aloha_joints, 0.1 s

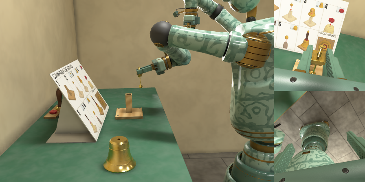R joints 141 39 -93 112 -95 122 -147, 384 -148 349, 0 0 -100, 0 -100 0, 110. L joints 115 10 -114 112 93 -144 2, 571 90 214, 86 41 -29, 43 -90 0, 27. Torso joints 252. Base. Camera 98 1183 417, 40 -89 -24, -92 -40 -2
[2.006, 0.179, -1.982, 1.951, 1.618, -2.505, 0.029, 0.25, 2.469, 0.679, -1.616, 1.962, -1.652, 2.137, -2.558, 1.00, 0.252, 0.000, 0.000, 0.000]

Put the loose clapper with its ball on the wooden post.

[1.971, 0.060, -1.990, 1.779, 1.551, -2.499, -0.022, 0.01, 2.462, 0.679, -1.616, 1.965, -1.653, 2.130, -2.553, 1.00, 0.254, 0.000, 0.000, 0.000]
